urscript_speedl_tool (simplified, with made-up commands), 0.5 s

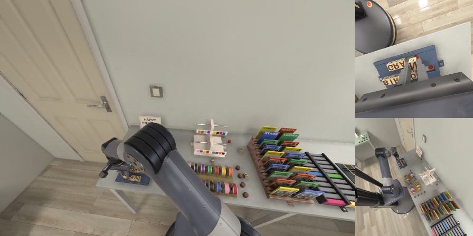R -288 663 296, 0 100 -9, -99 1 12, 17. Base. Camera 729, 0 65 76, 100 0 0

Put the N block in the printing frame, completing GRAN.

speedl(in_tool([-0.002, -0.001, 0.038, 0.00, 0.00, -0.02]), a=5)
rq_move(255)
set_base([0.000, 0.000, 0.000])
